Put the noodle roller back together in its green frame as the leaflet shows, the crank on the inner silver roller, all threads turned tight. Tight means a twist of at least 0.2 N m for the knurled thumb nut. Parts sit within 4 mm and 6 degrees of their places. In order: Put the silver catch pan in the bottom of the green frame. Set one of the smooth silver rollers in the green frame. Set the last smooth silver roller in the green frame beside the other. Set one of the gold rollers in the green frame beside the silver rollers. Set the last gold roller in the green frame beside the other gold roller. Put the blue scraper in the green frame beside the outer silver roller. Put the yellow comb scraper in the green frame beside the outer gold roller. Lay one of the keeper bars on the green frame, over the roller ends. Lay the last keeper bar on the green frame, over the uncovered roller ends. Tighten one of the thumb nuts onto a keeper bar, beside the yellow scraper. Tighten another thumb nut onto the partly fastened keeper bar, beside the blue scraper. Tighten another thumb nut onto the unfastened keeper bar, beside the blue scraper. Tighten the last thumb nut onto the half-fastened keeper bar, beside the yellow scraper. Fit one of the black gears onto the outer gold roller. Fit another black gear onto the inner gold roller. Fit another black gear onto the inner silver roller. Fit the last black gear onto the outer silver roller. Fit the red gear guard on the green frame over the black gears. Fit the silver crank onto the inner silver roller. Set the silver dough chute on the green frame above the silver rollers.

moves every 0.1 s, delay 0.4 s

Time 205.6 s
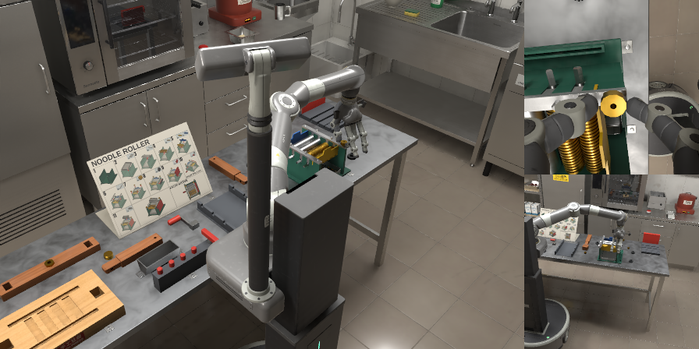C536 R587773684500600500565500424028t500474676i530594676m500525678r470605672e519699613

R499499500500449500500i500509493r500506495
R500499500500449500500i500507495r500504497e506492496
R501499500500449500500i500505496r500503497
R500500500500449500500
R500500499500449500500
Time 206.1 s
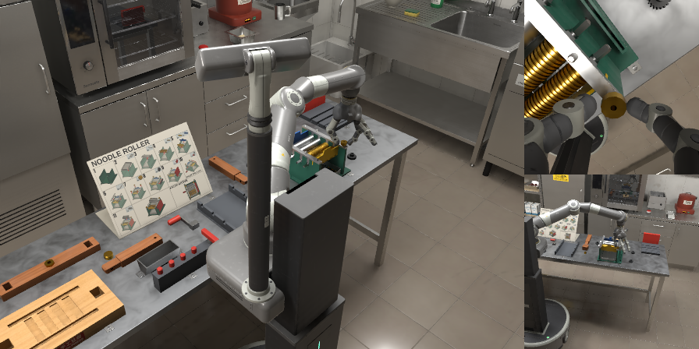C536 R587773684500600500599500513031t500472676i530616664m500526678r470619661e522693610

R500500499500449500500i500501499r500505496
R500500500500449500500r500505496
R500499500500449500500
R500499500500449500500r500503497e506495495
R499500500500449500500
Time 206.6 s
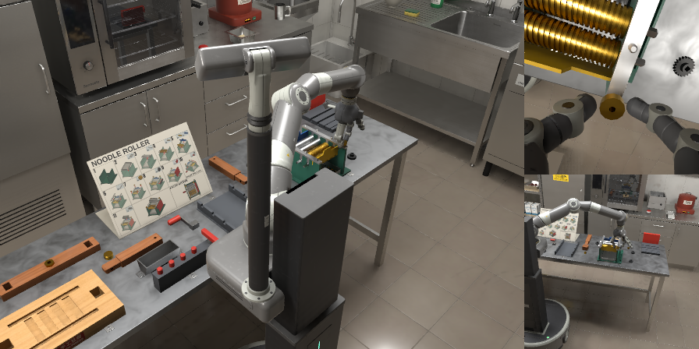C536 R587772684500600500544500590031t500472676i530624658m500526678r470620661e526688607

R500500500500450500500t500504500m500496500
R501500499500450500500t500503499i500499501m500495499r500499500
R500499499500453500500t500511497i500495504m500484495r500495505
R499499501500471500500t500519493i500493506m500473488r500493506
R500500501500490500500t500519493i500492506m500474489r500492506
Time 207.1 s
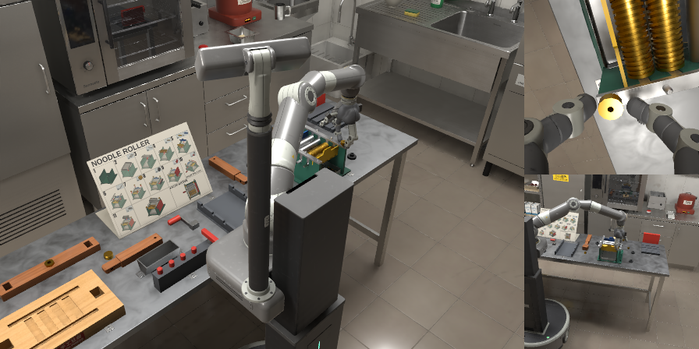C536 R587773684500600500449500586031t500472676i530624657m500526678r470624657e531685604

Rt500515495i500492506m500480492r500490508
Rt500513495i500492506m500481493r500494505
R499499501500505500500t500512496i500492505m500483494r500497502
R499499501500523500500t500511496i500492505m500484494r500498501
R499500501500542500500i500492505m500485495r500498501
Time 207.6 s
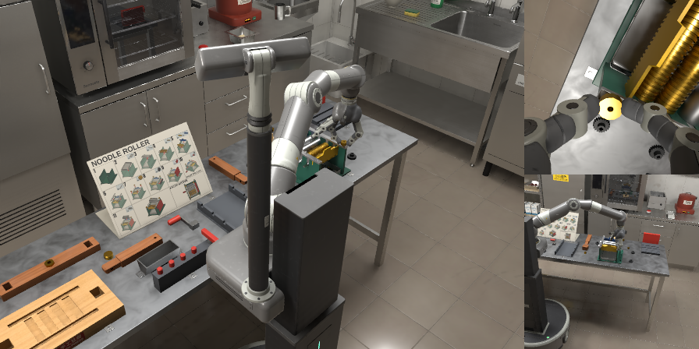C536 R587773684500600500407500537019t500477675i530618662m500519676r470616664e535683602

R499500500500550500500t500510497i500492505m500486495r500496502
R500499500500551500500i500492505m500487496r500495503e488505506
R500500500500551500500t500509497i500492504r500495503
R499500500500552500500m500488496r500495503
R500500499500552500500t500508497m500489496
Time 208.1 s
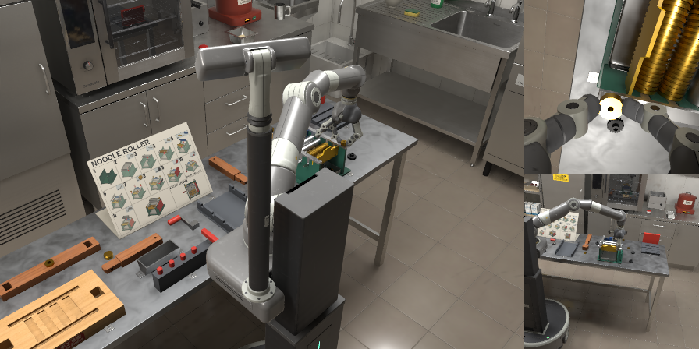C536 R587773684500600500431500573019t500477675i530605671m500519677r470608670e532684604

R500500499500551500500t500507498i500497501m500490497
R499500499500551500500t500506498m500491497
R499500499500551500500e489510507
R499500499500551500500
R499500499499551500500
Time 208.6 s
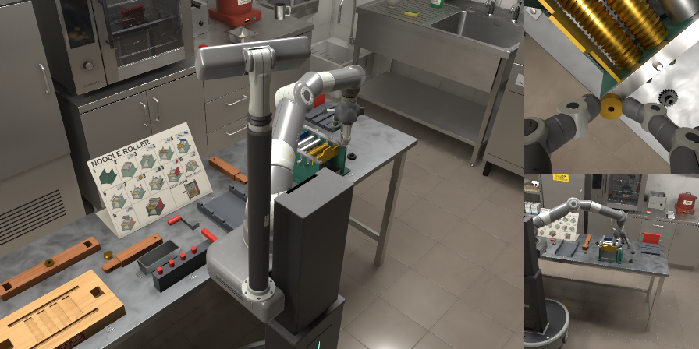C536 R587773684500600500513500599020t500477675i530596676m500520677r470601674e528687606

R499500499500551501500
R499500499500551500500
R499500498500551500500m500489496
R499500498500552500500
R499500498500552501500t500504499e493514506
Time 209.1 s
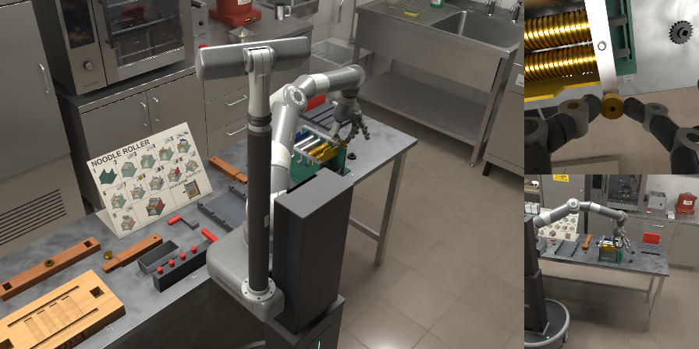C536 R587772684500600500590500544021t500478675i530594676m500521678r470601674e523692609

R499500498500551501500t500505499m500488496
R498500499500551500500
R498500499500551500500t500504498m500491497
R498500499500551500500t500501499m500497499
R498500499500544501500t500499500m500501500
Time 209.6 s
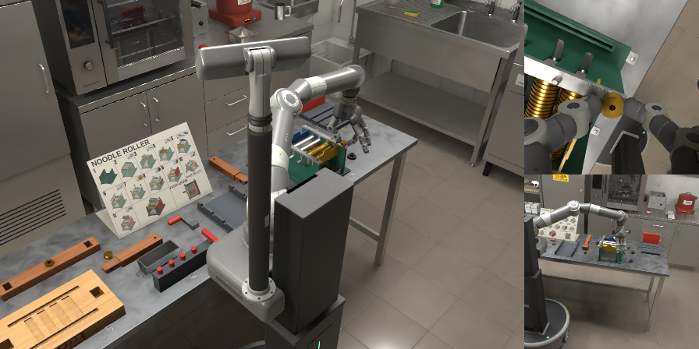C536 R587772684500600500586500449020t500478675i530594676m500521677r470601674e519698612

R498500500500507501500t500498500m500503500
R499500500500469500500t500498500m500503500e501495498
R500500500500452500500
R500501499500448500500
R501499499500448500500t500498500i500510495r500508495
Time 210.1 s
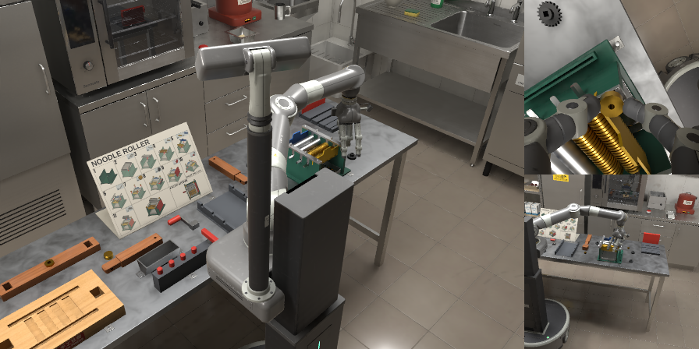C536 R587772684500600500510500400022t500476675i530594676m500522677r470601674e517704614

R500499499500448500500
R500499500500448500500i500513493r500510493e504490495
R500500500500449500500i500514492m500501500r500512492
R500500500500449500500i500512493
R500500500500449500500i500507495
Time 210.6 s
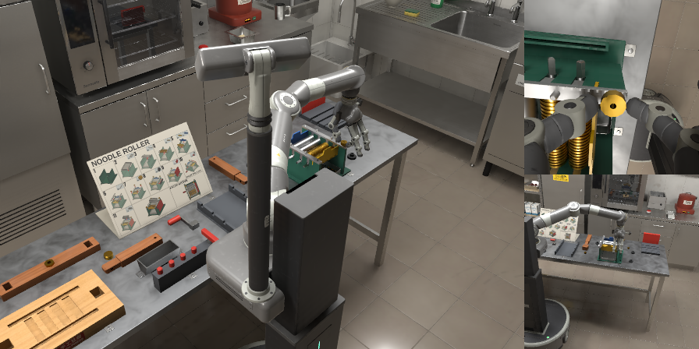C536 R587773684500600500579500438028t500474675i530596676m500525678r470602674e519698612

R500499500500449500500i500504497r500502498
R500499500500449500500t500499500i500506495r500504496
R500500499500449500500i500508494r500505496e505492495
R500500499500449500500i500507495r500509492
R499500500500449500500i500504496
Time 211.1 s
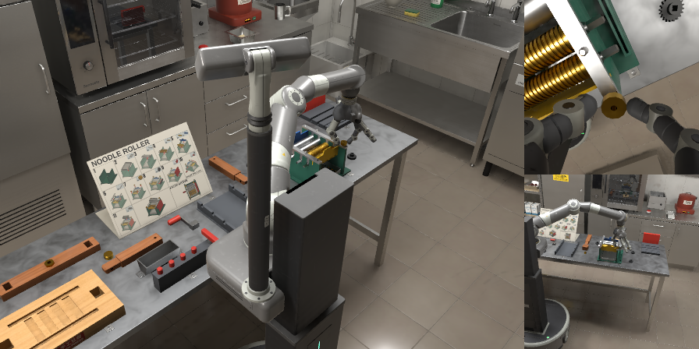C536 R587773684500600500595500532030t500473675i530615665m500526678r470618663e523692609

R500500500500450500500r500505496
R501499500500450500500i500502498r500505496
R500499500500449500500i500505496
R500500500500449500500i500505496r500501499
R500500499500449500500t500503500m500497500e506496496
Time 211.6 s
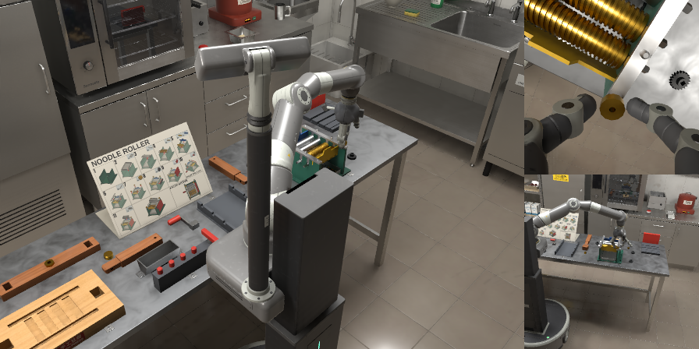C536 R587773684500600500525500597031t500472676i530623659m500526678r470621660e527688607

R500500499500449500500t500504500m500496500r500501499
R500500500500453500500
R500499500500471500500m500497499
Rt500508497i500498501m500488495r500499501
R499500501500499500500t500515494i500495505m500478491r500495504
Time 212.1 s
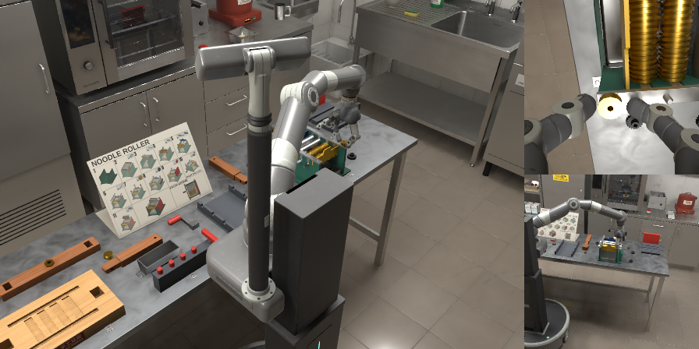C536 R587772684500600500433500575030t500472676i530624658m500526678r470623658e532684604

Rt500515494i500492507m500479491r500491507
Rt500517494i500492506m500478492r500491507
R499499500500504500500t500516494i500492506r500492506
R499499500500522500500i500493505r500492505
R500499500500541500500t500515495i500494504m500480492r500492505
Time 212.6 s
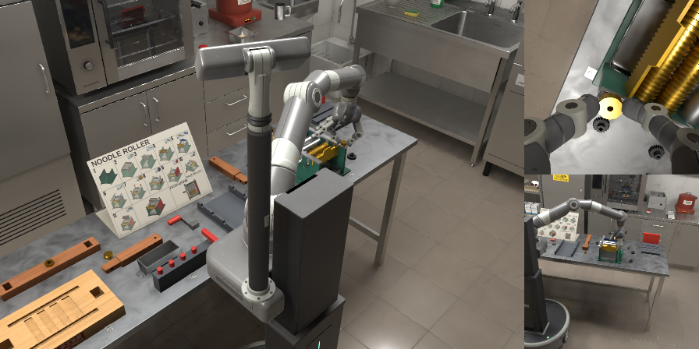C536 R587773684500600500407500537020t500476675i530619662m500519676r470621660e535683602

R500499500500550500500t500514496m500482493r500493505
R500499500500552500500t500512496i500497502m500483493r500492504
R500500499500552500500i500497502m500484494r500495503
R499500499500551499500t500510496m500486495r500499500e487505506
R499499499500551500500t500509497m500488496r500498501
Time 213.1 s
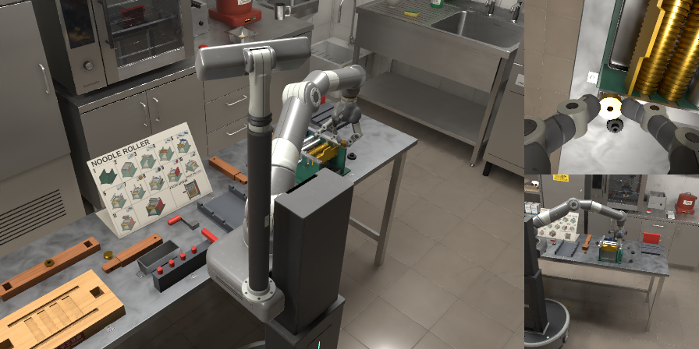C536 R587773684500600500424500565019t500476675i530609670m500519677r470608670e533684603

R499499499500551500500t500508497
R500500499500551500500m500488496
R499500499500551500500t500507498m500489496r500498501
R499500499500551500500t500506498r500498501e490510507
R499500499500552501500m500489496
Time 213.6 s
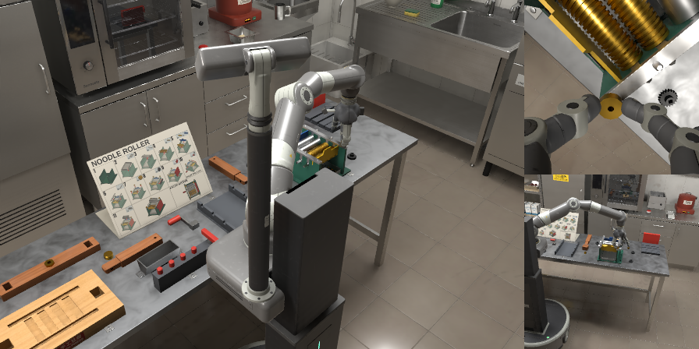C536 R587772684500600500523500597020t500477675i530605672m500520677r470601674e527688607

R499500498500552501500
R500500498500551500500
R499500498500551500500m500487495r500499500
R499500498499551500500t500506498m500486495e493514506
R499500499500552501500m500485495r500499500
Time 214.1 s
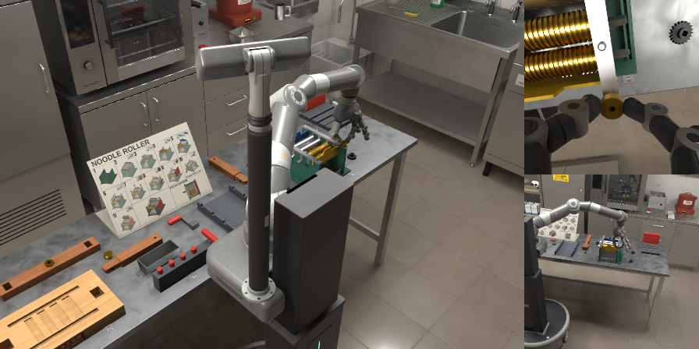C536 R587772684500600500590500544020t500478675i530605672m500521677r470598675e523692609

R499501500500552500500t500508497m500482493r500498501
R499501500500551500500t500508497
R499501500500551500500t500507498m500487496
R499501500500552500500t500502500m500495499r500501500e495515505
R499501500500545500500t500499500m500501500r500501499
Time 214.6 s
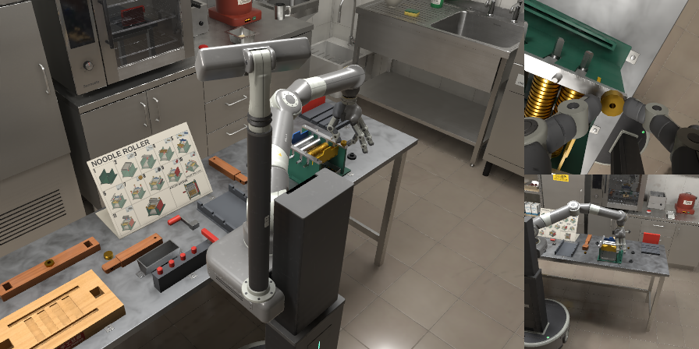C536 R587772684500600500586500449020t500478675i530605672m500521677r470597676e519697612

R502502500500508500500t500498500m500502500
R502501500500468500500t500497500m500503500
R501499499500450500500
R500499499500448500500e504489496
R500500500500449500500
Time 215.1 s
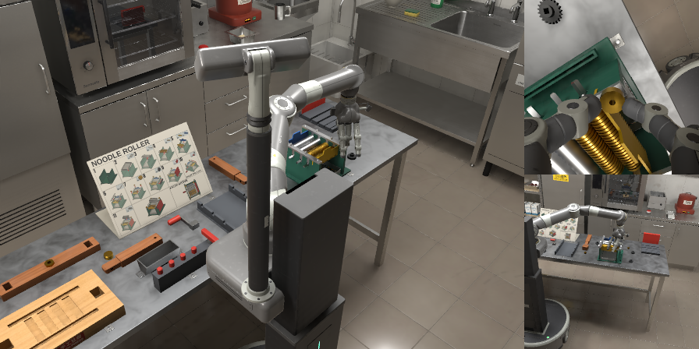C536 R586772684500600500510500400021t500477675i530605672m500522677r470596676e516704614

R500500500500448500500i500502498r500504498
R500499500500448500500t500499500i500510493r500513493
R500499499500449500500r500513493
R500500500500449500500r500511494
R500500500500448500500t500499500i500507495m500501500r500510494e505492496
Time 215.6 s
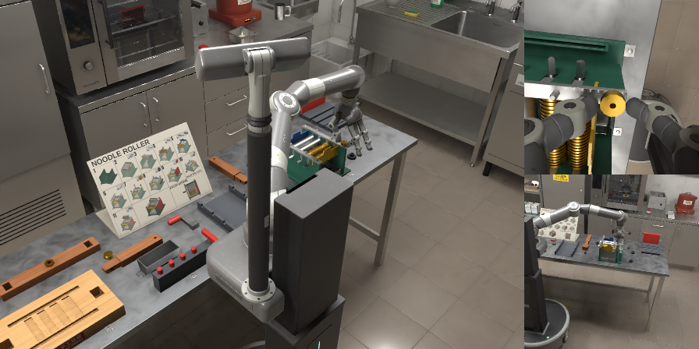C536 R587773684500600500579500439027t500474675i530605672m500525678r470596675e519699612

R500500500500449500500i500507494r500510493
R499499500500449500500
R500499500500448500500t500499500i500504497r500506495
R501500499500452500500r500506495
R500501500500471500500i500505496
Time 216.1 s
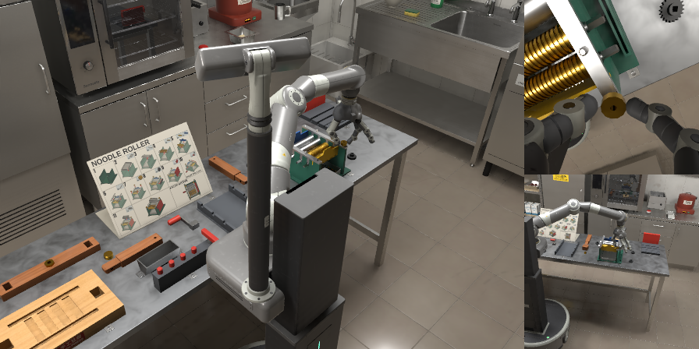C536 R587773684500600500594500533029t500473675i530615665m500525678r470612667e523692609

R501503500500491500500i500505496r500504497
Ri500505496
hold
hold
Rr500501499
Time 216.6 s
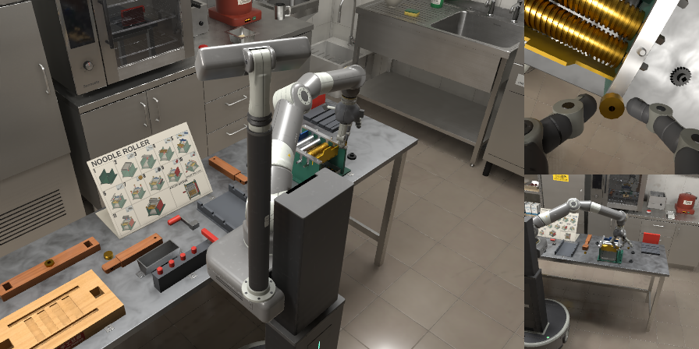C536 R587773684500600500537500593030t500472675i530620662m500526678r470622659e527688607

Rt500503500i500501499m500497500
Rm500498500
Rt500505499i500498502m500491498r500500499
Rt500502500i500500499m500498500r500502498
Rt500499501m500500501
Rt500508498i500499501m500489497r500502498
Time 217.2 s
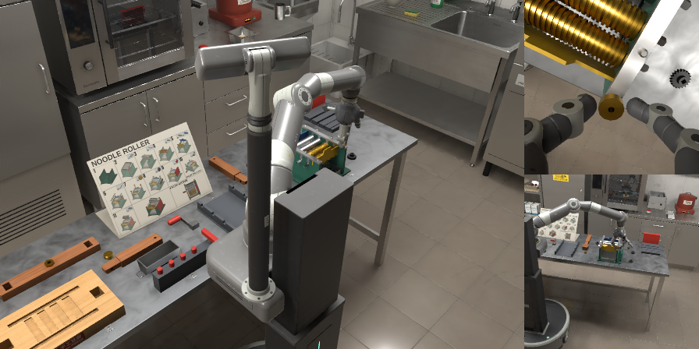C536 R587773684500600500537500593030t500472675i530624657m500526678r470623659e527688607

Rt500517494i500498502m500475490r500498501
Rt500523490i500495504m500466483r500494505
R500500500500502500500i500492507m500468484r500493505
R500500499500513500500t500523491i500491507m500467484r500495504
R500499499500525500500i500493505r500496503
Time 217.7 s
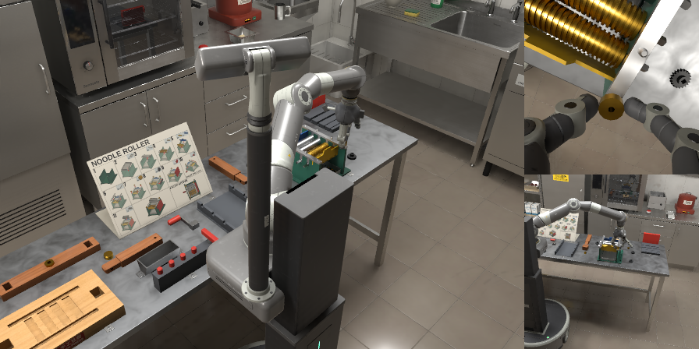C536 R587773684500600500537500593024t500475676i530621661m500522678r470621660e527688607

R500499500500530500500i500495504r500499501
R501499499500531499500t500521491i500497502m500466484r500499500e492508506
R502499498500532500500
R501499499500530500500i500499501r500499501
R500500499500518500500r500494503
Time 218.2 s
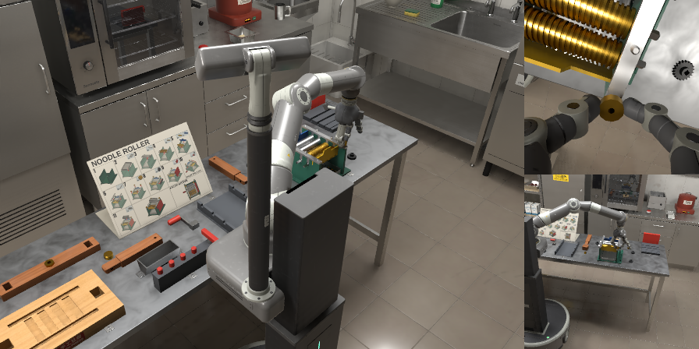C536 R587773684499600500554500584019t500478675i530612668m500520677r470609669e526689607

hold
Rm500467484r500497502
R500499500499501500500r500496502
hold
Rr500498501
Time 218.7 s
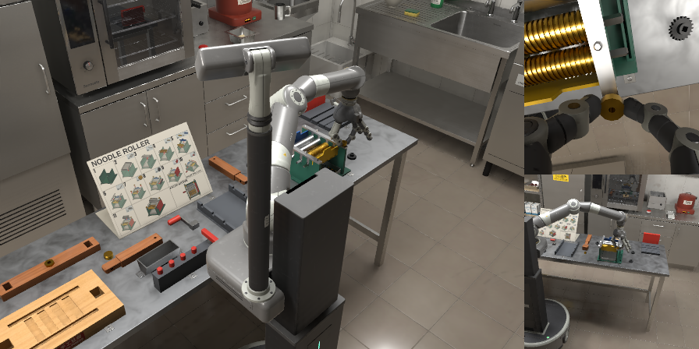C536 R587773684500600500588500547019t500478675i530607671m500520677r470607671e523692609

Rr500498501
R500500500500505500500
R500500500500509500500t500516494m500474489
R500499500500507500500t500505498m500491497r500501500
Rt500499500m500501500
